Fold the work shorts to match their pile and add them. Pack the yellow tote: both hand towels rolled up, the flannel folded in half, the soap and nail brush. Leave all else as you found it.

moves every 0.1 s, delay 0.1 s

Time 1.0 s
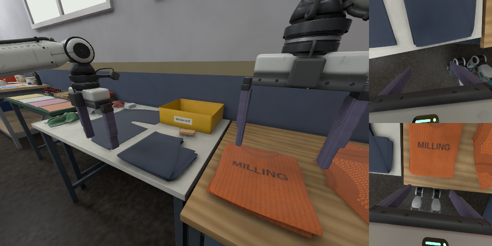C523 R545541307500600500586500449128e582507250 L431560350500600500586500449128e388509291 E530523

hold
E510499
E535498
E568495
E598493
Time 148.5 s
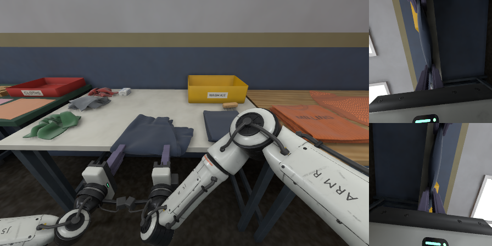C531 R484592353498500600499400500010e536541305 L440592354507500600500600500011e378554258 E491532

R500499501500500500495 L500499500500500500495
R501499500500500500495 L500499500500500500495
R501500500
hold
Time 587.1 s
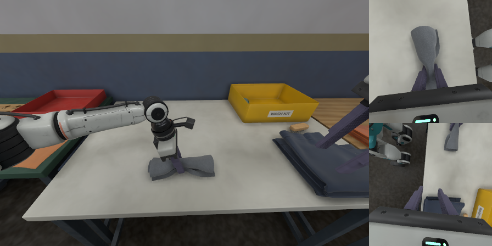C535 R581560300490598515502485599050e633535246 L498612332526597501504500400022e414544297 E500535

hold
L500501500
hold
L500500500
hold
L500499500
hold
hold
L500499501
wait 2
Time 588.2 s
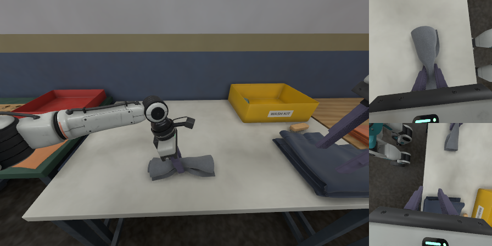C535 R581560300490598515502485599050e633535246 L498612332526597501504500400022e414544297 E500535

hold
L499490500
L497480500
L497475500
L497475500
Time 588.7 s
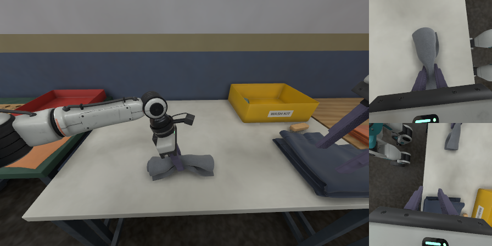C535 R581560300490598515502485599050e633535246 L497607332526597501504500400022e413542296 E500535

L497475501e498486499
L497476501e499485499
L497476501
L497478501
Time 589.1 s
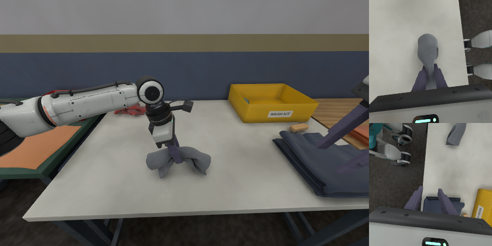C535 R581561300490598515502485599050e633535246 L496597333526597501504500400022e412537296 E500535

L499485501
hold
hold
hold
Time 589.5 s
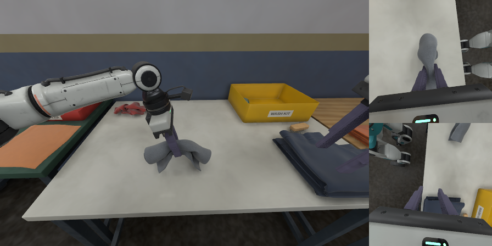C535 R581560300490598515502485599050e633535246 L495590333526597501504500400022e412534296 E500535

hold
hold
hold
hold
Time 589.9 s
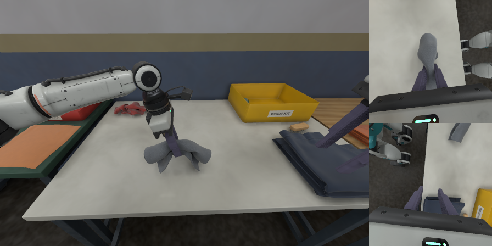C535 R581560300490598515502485599050e633535246 L495590333526597501504500400022e413534296 E500535

hold
hold
hold
hold
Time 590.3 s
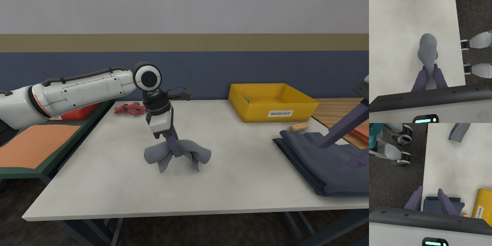C535 R581560300490598515502485599050e633535246 L495590333526597501504500400022e413534296 E500535

hold
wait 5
L489488499500492500500
L478476498500484500500
L474471497500482500500
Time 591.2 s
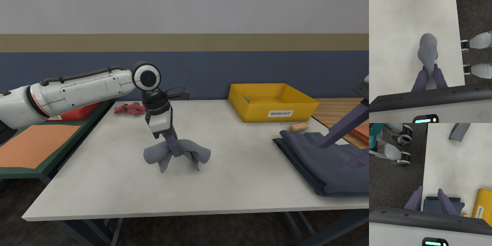C535 R581560300490598515502485599050e633535246 L493589332525597502508500400022e411533295 E500535

L475473496499482500500
L475473497499481500500e480484486
L474472497500481500500e482484486
L474472497500481500500e484485486
